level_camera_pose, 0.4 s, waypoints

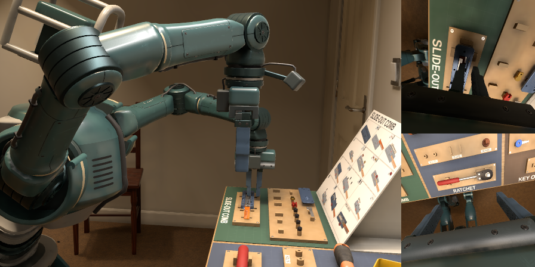R 74 181 802, 0 100 0, -8 0 -100, 110. L 158 398 1308, 0 100 1, 99 0 -13, 15. Base. Camera 432, 0 18 98, 100 -2 0
R518545450500600500492500400110 L539600577500600501599500487015 B500500500

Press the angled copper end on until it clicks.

R519545450 L550594578500600500599500487015
